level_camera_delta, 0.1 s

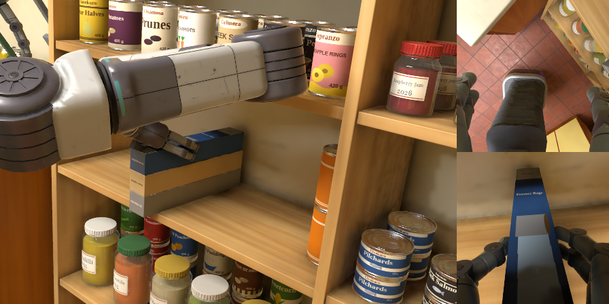R -74 352 1081, 61 47 63, 72 0 -70, 45, tips 0 -31 145, 12 31 147, -12 31 147. L -464 157 1011, 0 100 0, 100 0 10, 126, tips 0 75 145, 12 -74 147, -12 -74 147. Camera 1279, 3 31 95, 100 -9 0

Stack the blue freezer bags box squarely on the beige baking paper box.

R500501500500500500502t500498500i500501500m500502500 L500500500500500500500
